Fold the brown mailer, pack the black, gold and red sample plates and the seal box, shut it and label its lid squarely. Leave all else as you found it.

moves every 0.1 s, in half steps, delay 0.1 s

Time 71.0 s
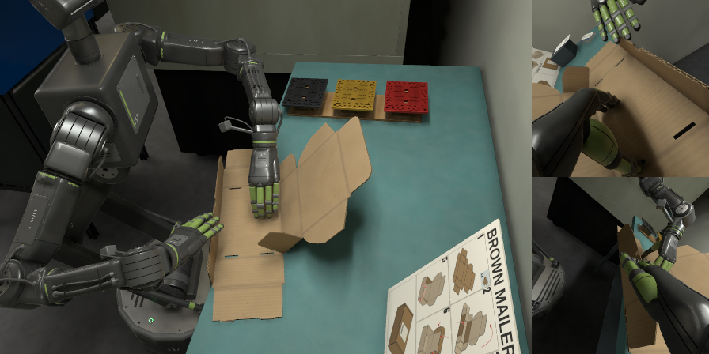C544 R437701392507598517531482593029t556604575i526641600m504654602r483645598l460623585e359677366 L477707442500600499512501599096t516508623i521394624m504393625r487393622l472397603e465658539

hold
hold
Lm500500501
Lm500501501
hold
hold
Lt500499500
Rm499480517
Lm500501500
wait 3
Rm499481516
R496500498 Lm500502501
R490476492
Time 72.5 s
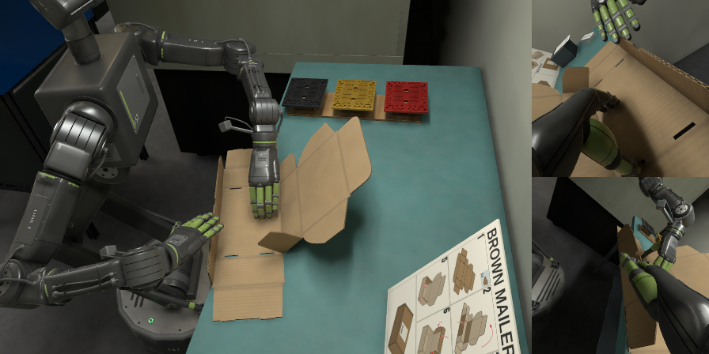C544 R437701392507598517531481593028t556604575i526641600m505653603r483645598l460623585e359677366 L476707442500600499513501599096t515508623i521394624m504393625r487393622l472397603e465658539

R480466487 L501510503503502499500t501499500
R466474479493504505500m498486510 L503510504503504499500
R454488472495506504500m498496503 L504512505502506501500
R444496469496506503500m498503498 L506512506502506501500m500502501
R441500470497504501500m500514489 L508512507503508499500t497499500
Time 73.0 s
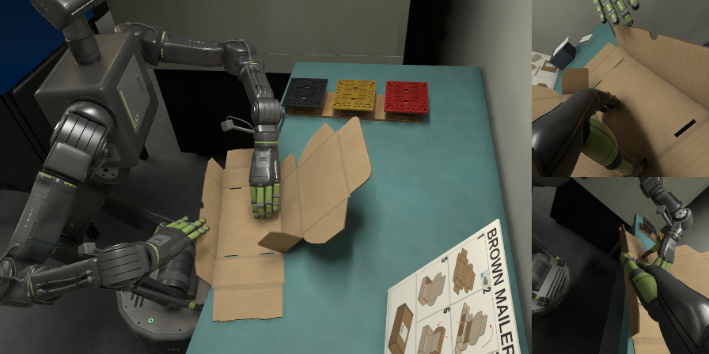C544 R428695386505599514534485593019t556604575i526641600m504635617r483645598l460623585e355678368 L477707442500600499516502599096t519508623i521394624m504393625r487393622l472397603e465659539

R441502470499504502500m501516487 L510512508503508499500
R444502469499506502500m501511490e460504526 L510512508503508499500
R442502468499506502500m501506494e452484521 L510512508503508499500t496499500
R444502469499506502500e451476519 L510514508503508499500m499504501
R446504470e461486522 L511514509503508499500t496499500
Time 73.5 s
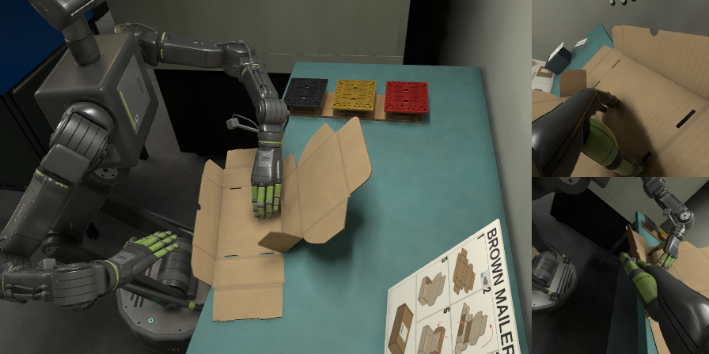C544 R412695377506599513538486591028t556604575i526641600m504653603r483645598l460623585e343679376 L479707442500600499523501597096t518508622i521394624m505391625r487393622l472397603e465659537

R458514481500504500500m500500499 L511514509503508499500t495499500m499505501
R477528496m500501499 L514514508502510501500m499506501
R494544511m500500499 L516514509502510501500m499508502
R507554520 L518514508503510499500t495498501
R512558527m500499501 L518514508501512498500t495498500m499508502
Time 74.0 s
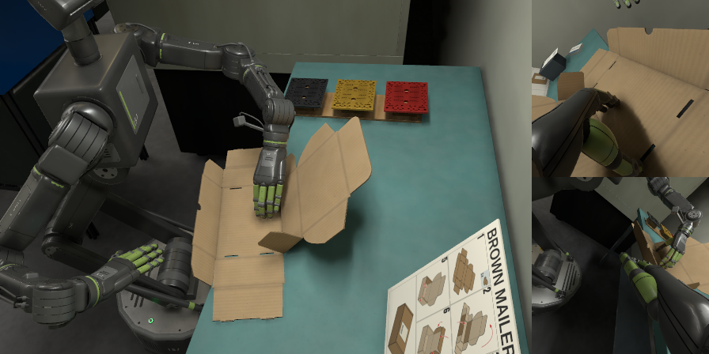C544 R404703375506599513541486590029t556604575i526641600m505654602r483645598l460623585e336680383 L481707443500600499532501595096t517508622i521394624m505391625r487393622l472397603e464660535

R512560527 L516514509501512498500t495498500m498509502
R509546521 L514514508503508499500t495498500
R508520511 Lm499509501
R504504505 Lt495498500
L505514507503500499500m499509501
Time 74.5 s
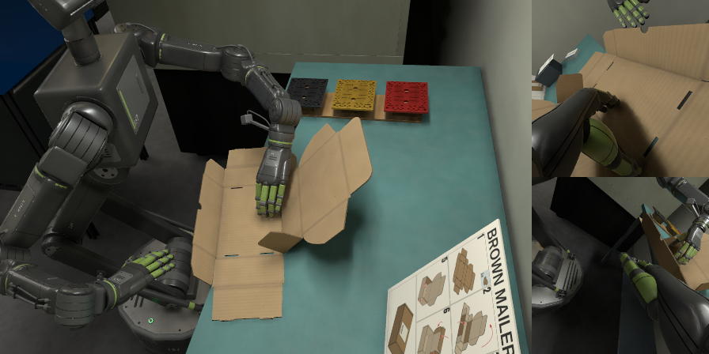C544 R406714380506599513541486590028t556604575i526641600m505653602r483645598l460623585e335685388 L482707443500600499539501592096t516509622i521394624m504393625r487393622l472397603e464660532

Lm499509502
Lm500509502
hold
R504496502
hold
hold
Lm501509502
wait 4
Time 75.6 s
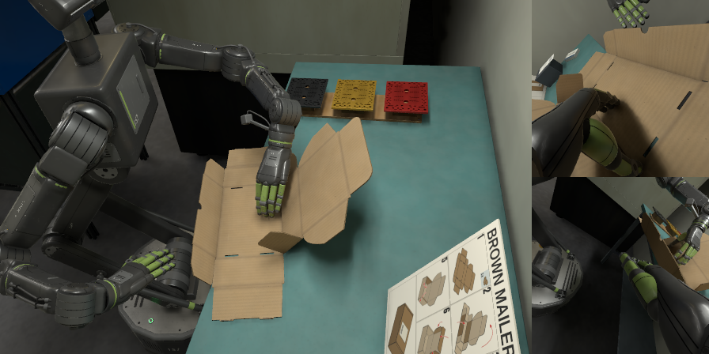C544 R406714380506599513541486590028t556604575i526641600m505653602r483645598l460623585e335685388 L482707443499600498539502592096t516509622i521394624m504393625r487393622l472397603e464660532

hold
hold
Lm501510502
hold
hold
Lt495498501
hold
hold
Lt495498500
hold
hold
Lm501509501
hold
hold
Lm501508501
hold
Lt495498500
Lm501507501
hold
Lm501506502
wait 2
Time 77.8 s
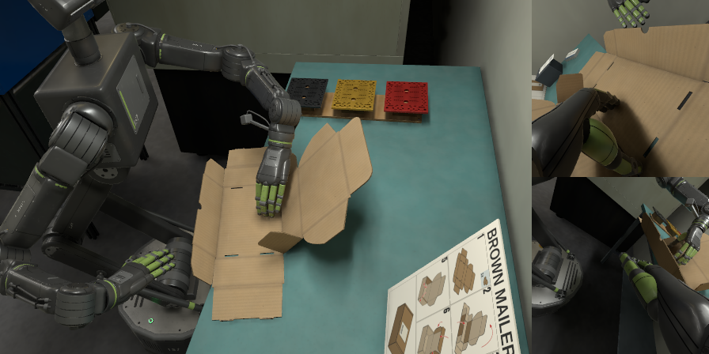C544 R406714380506599513541486590028t556604575i526641600m505653602r483645598l460623585e335685388 L482706443500600498539502592096t516508623i521394624m504395625r487393622l472397603e464660532

hold
Lm501506501
hold
Lm501505501
hold
hold
hold
hold
hold
Lm500504501
hold
hold
hold
hold
hold
Lm500503501
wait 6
R526498482499492502500
R549498461499482502500
R558496452500478500500e562470425 Lt496499500m501503501
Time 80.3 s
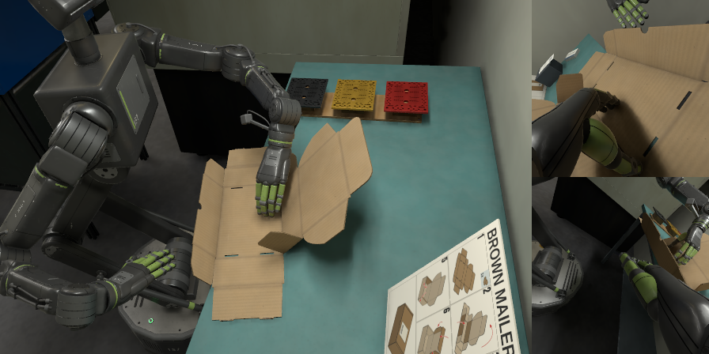C544 R407714378505599513539486591028t556604575i526641600m505653602r483645598l460623585e337684385 L482706443500600499539501592096t515507623i521394624m504394625r487393622l472397603e464660532

R556496456500478500500e555450425
R554494459500480500500e557452433
R553490465500482500500 Lm500502501
R554484477498488499500
R552476488498494499500
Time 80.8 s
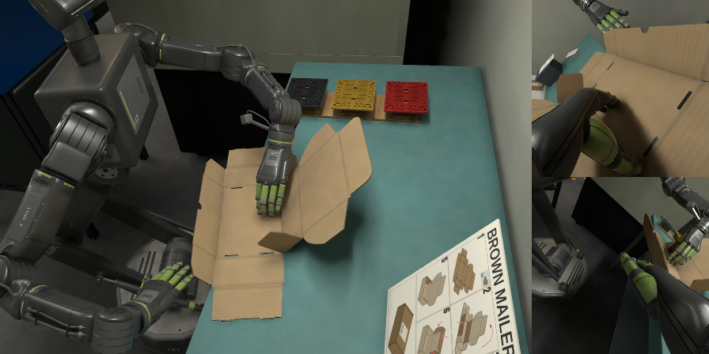C544 R422713366502599514520485597028t556604575i526641600m505653602r483645598l460623585e354674367 L483706443500600499539501592096t516508623i521394624m504394625r487393622l472397603e464660533

R551474494
R552472497500498500500l500497503
R553472504500496500500l499500499
R551474512l499498501e540464477
R548476520500498500500r499498502l499502497
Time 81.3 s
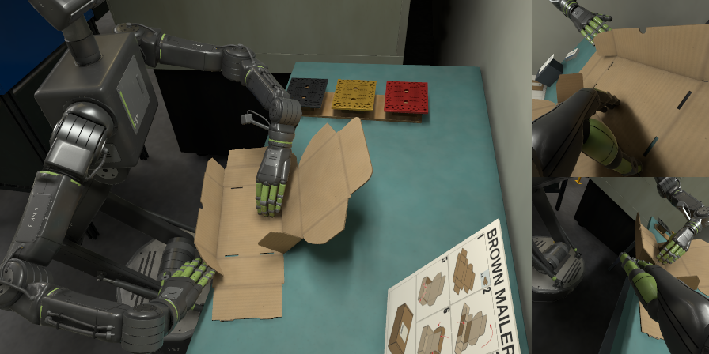C544 R436706365502599514516486598028t556604575i526641600m505653602r484644599l461621588e367668359 L483706443500600499539501592096t516507623i521394624m504394625r487393622l472397603e464660533

R544480529500496500500r498498501
R535484540500494500500r498502497l500502498
R523488549501494498500 Lm499501500
R512496557501492498500m498502497
R506502556500490500500m498503497 Lt495499500
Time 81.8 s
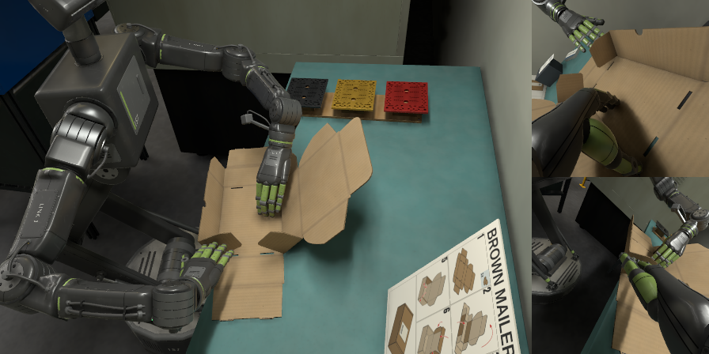C544 R446702373501599514511486598028t556604575i526641600m505651604r482644598l460623585e375660356 L483706443500600499539501592096t516507623i521394624m504394625r487393622l472397603e464660533

R503502536
Ri501503496m501500500
Rm501499501 Lm500501501
R500500500i501503495
Ri501503495
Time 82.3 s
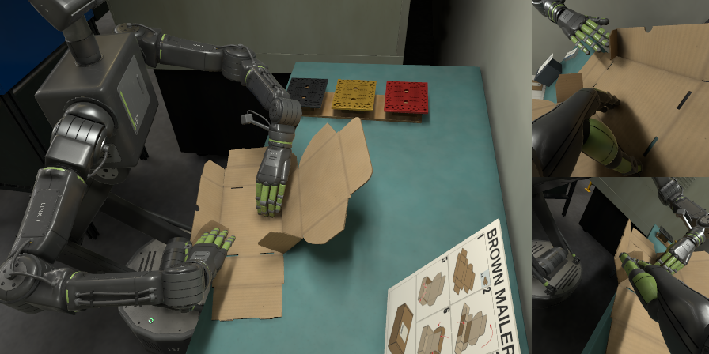C544 R447702380500599514507486599029t556604575i526641600m504654602r482645597l460623585e376660355 L483707443500600499539501592096t516507623i521394624m504394625r487393622l472397603e464660532

Ri501503494
Ri501503494 Lm499501501
Ri501503493
hold
Ri502502494
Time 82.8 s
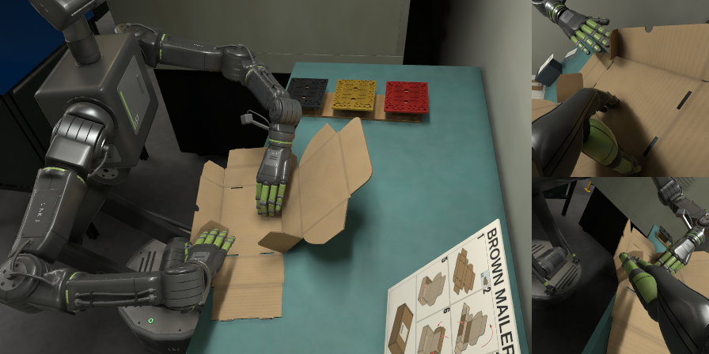C544 R447702380500599514507486599030t556604575i526644596m504654602r482645597l460623585e375660355 L483706443500600499539501592096t516507624i521394624m504394625r487393622l472397603e464660533

Ri502504493 Lm499501501
Ri501501499
hold
Ri500499503
Ri500499503
Ri500498503
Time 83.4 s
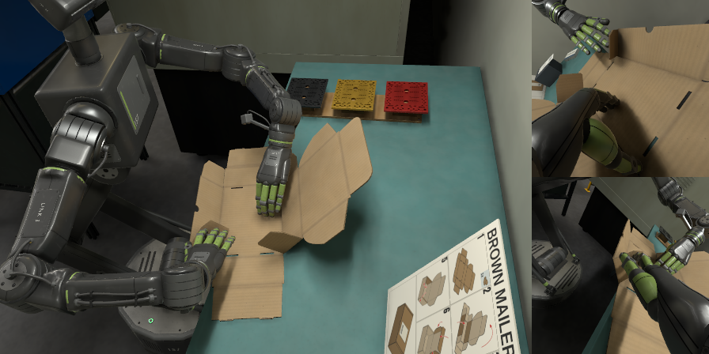C544 R447702380500599514507486599031t556604575i528646592m504654602r482645597l460623585e375660355 L483706443500600499539501592096t515507624i521394624m504394625r487393622l472397603e464660533

Ri500498503
Ri500498503
Lt496499500m500501501
Ri500499502
Ri500500501
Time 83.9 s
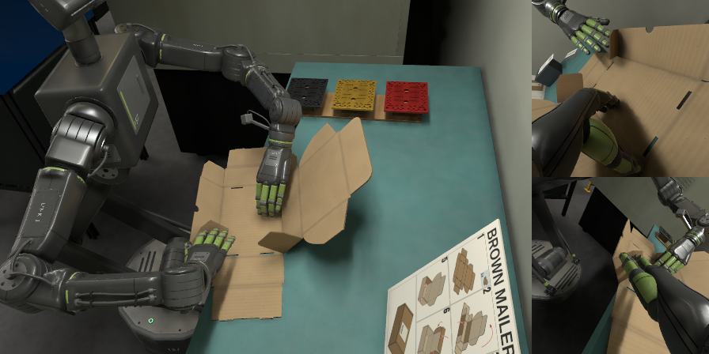C544 R447702380500599514507486599030t556604575i527644595m504654602r482645597l460623585e375660355 L483706443500600499539501592096t516507624i521394624m504394625r487393622l472397603e464660533

Ri499499502
hold
Lm499501501
hold
Ri501500500
hold
Ri501500499 Lt496500500
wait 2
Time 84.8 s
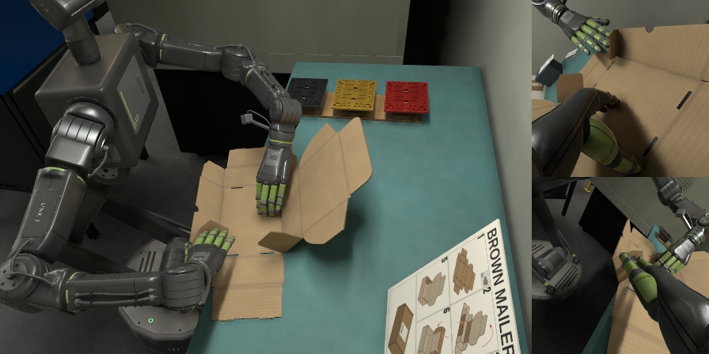C544 R447702380500599514507486599030t556604575i527644597m504654602r482645597l460623585e375660355 L483706443500600499539501592096t516507624i521394624m504394626r487393622l472397603e464660533

Ri500499501 Lt496500499
hold
hold
Ri500499502 Lt495500499m499500500
hold
Ri500499501
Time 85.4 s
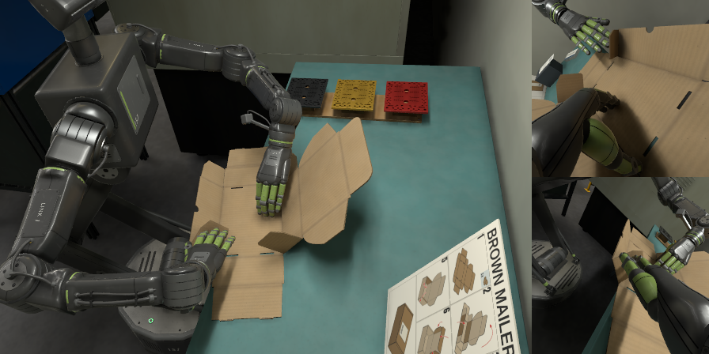C544 R447702380500599514507486599030t556604575i527643597m504654602r482645597l460623585e375660355 L483706443499600499539502592096t516507623i521394624m504394626r487393622l472397603e464660533

Ri501500500 Lt496500500
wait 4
Ri501501499 Lm499500501
hold
hold
Ri500501498
hold
